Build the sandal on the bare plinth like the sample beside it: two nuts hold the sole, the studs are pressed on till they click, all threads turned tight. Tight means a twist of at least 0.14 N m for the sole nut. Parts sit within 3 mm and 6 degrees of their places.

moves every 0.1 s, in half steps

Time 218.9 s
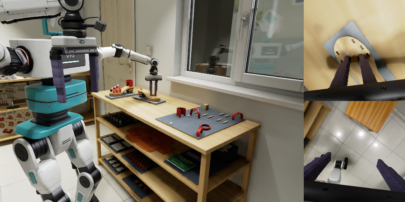C516 R446544405500600500458500409128e374490388 L507608655500600500407500462026e437519637

L500500500501390498500
L500500500501390498500e495502504
L500500500500390500500
L500500500498390499500
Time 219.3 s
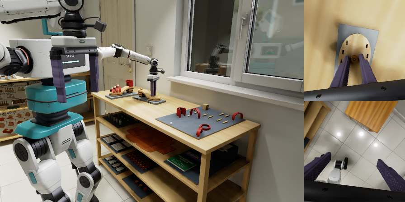C516 R446544405500600500458500409128e374490388 L507608655500600500465500406026e437519637

L498500499500390500500
L500498500500390500500
L500500500500390500500
L500500500501390498500
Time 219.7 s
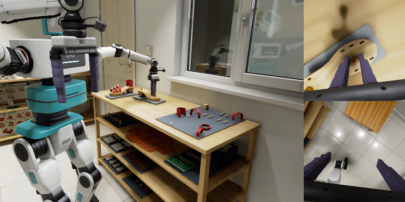C516 R446544405500600500458500409128e374490388 L506608655500600500546500411026e437518637

L500500500501390498500
L500500500500390500500
L500500500500390500500e500506503
L500500500500390500500
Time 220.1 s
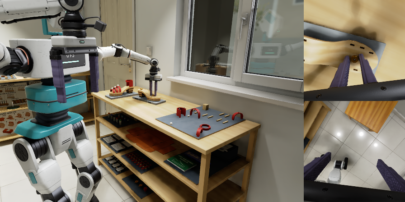C516 R446544405500600500458500409128e374490388 L506608655500600500597500474026e437518638

L500500500500390500500
L500500500500390500500
L500500500500390500500
L500500500500390500500
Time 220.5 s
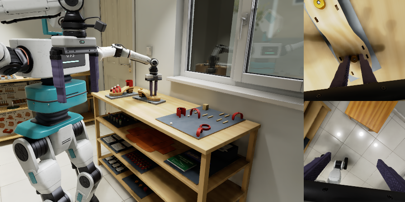C516 R446544405500600500458500409128e374490388 L507608655500600500589500545026e437518637

L500500500500390500500
L500500500500416500494
L500500500500460500500
L500500500
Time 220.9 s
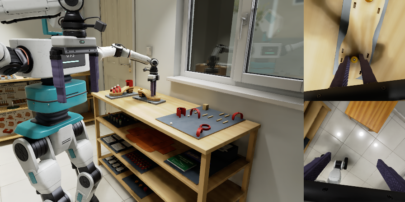C516 R446544405500600500458500409128e374490388 L507608655500600500540500592026e437518637

hold
L500500500500500500494
hold
hold
hold
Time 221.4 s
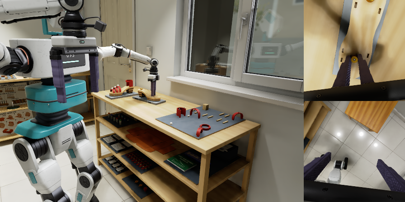C516 R446544405500600500458500409128e374490388 L507608655500600500540500592019e437518637

L500500500500526500494
L500500500500572500500
L500500500500602500500
L500500500500612500500
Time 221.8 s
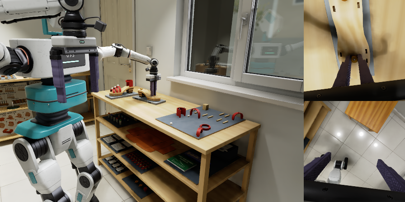C516 R446544405500600500458500409128e374490388 L507608655500600500576500565019e437518637

L500500500500614500500e498506503
L500500500500614500500
L500500500500614500500
L500500500500614500500
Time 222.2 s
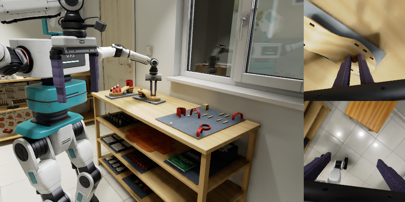C516 R446544405500600500458500409128e374490388 L507608655500600500599500485019e437518638

L500500500500614500500
L500500500500614500500
L500500500502614501500
L500500500502614501500
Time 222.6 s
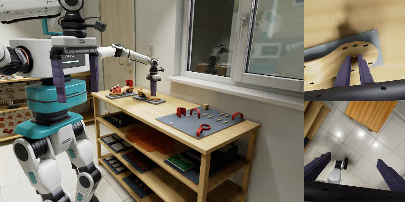C516 R446544405500600500458500409128e374490388 L507608655500600500562500421019e437518638

L500500500500614500500
L500500500500614500500
L500500500500614500500
L500500500500614500500e498506503
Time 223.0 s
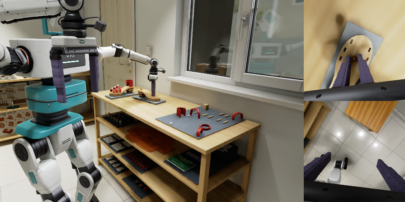C516 R446544405500600500458500409128e374490388 L507608655500600500481500402019e437518637

L500500500500614500500
L500500500502614501500
L499500502502614501500
L499500502500614500500
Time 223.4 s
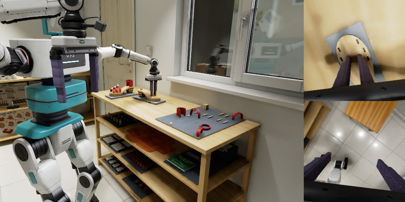C516 R446544405500600500458500409128e374490388 L507608655500600500413500451019e437519638

L500500500500614500500
L500500500500614500500
L500500500502614501500
L500500500502616501500
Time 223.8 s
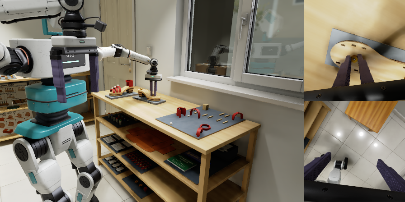C516 R446544405500600500458500409128e374490388 L507608655501600500405500533019e437518638

L498500499499590502500
L498500499499544502500
hold
L500500500
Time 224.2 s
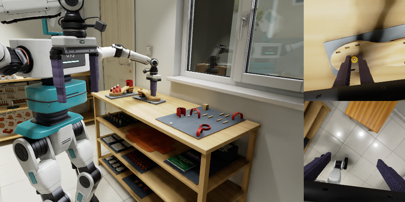C516 R446544405500600500458500409128e374490388 L507608655500600500434500575019e437519638

hold
L500500500500516500500
L500500500500542500500
L500500500500544500500
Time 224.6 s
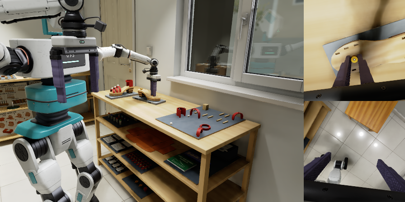C516 R446544405500600500458500409128e374490388 L507608655500600500445500584019e437519637

L500500500500524500500
hold
hold
L500500500500500500510
L500500500500500500508
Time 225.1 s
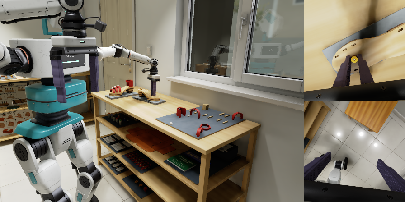C516 R446544405500600500458500409128e374490388 L507608655500600500454500589019e437519637

hold
hold
hold
hold
L500496500
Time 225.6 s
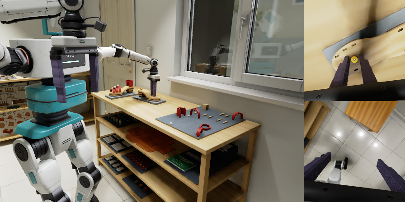C516 R446544405500600500458500409128e374490388 L507608655500600500454500589027e437519637

L500476500
L500450500500498500540
L499424492500492500540
L500414480500480500540
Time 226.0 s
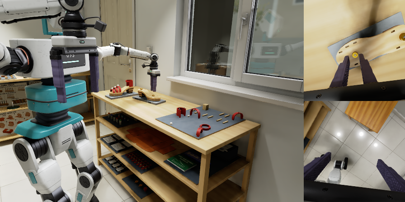C516 R446544405500600500458500409128e374490388 L507595654500600500450500587030e434517638

L502438458500458500540
L502470438500436500530
L502492428500426500500
L502500428499426502500
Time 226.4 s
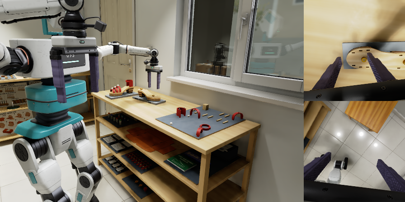C516 R446544405500600500458500409128e374490388 L507589643500600501420500560071e432514639

L502502428497426500500
L502504428498426499500
L502504428500424500500
L502504428499424502500
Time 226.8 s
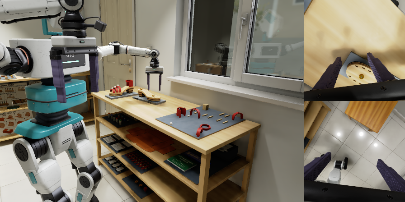C516 R446544405500600500458500409128e374490388 L507590627500600501400500508071e434515638

L503504427497426500500
L502504428498426499500
L502502428498426499500
L501502430500424500500
